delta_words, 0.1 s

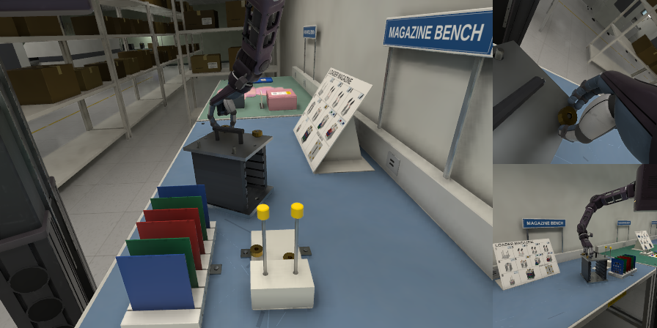R -76 231 743, 0 100 2, -93 -1 38, 33, tips 12 16 105, 20 61 105, 5 62 106, -9 33 55, -18 33 50. Base. Camera 415, -2 43 90, 100 6 0

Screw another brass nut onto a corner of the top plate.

R right 1 near 2 tipnear 1 ccw 32 tipright 1 open 1t500500500i501500500m500500500r500500500l500500500 B500500500
